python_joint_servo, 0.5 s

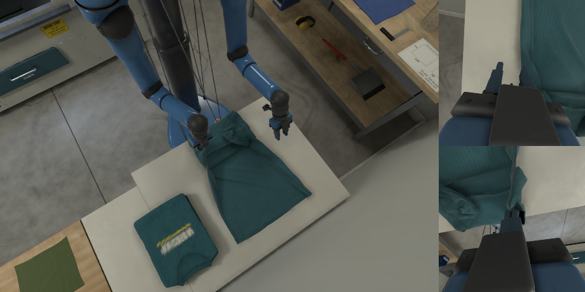R joints -14 -1 117 -3 -114 13, 410 -146 177, 4 -4 -100, -1 -100 3, 2. L joints -1 6 100 0 -80 0, 564 208 152, 43 -1 -90, -1 -100 0, 36. Torso joints 818. Base. Camera 742 -258 1243, -25 16 -95, 53 85 0
right.servo_j([-0.238, -0.026, 2.036, -0.047, -1.984, 0.231])
right.gripper.move(0.002)
left.servo_j([-0.017, 0.097, 1.743, -0.002, -1.397, 0.002])
left.gripper.move(0.036)
torso.move(0.818)
base.move(0.000, 0.000, 0.000)

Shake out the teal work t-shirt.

right.servo_j([-0.480, -0.001, 1.930, -0.146, -1.894, 0.437])
right.gripper.move(0.000)
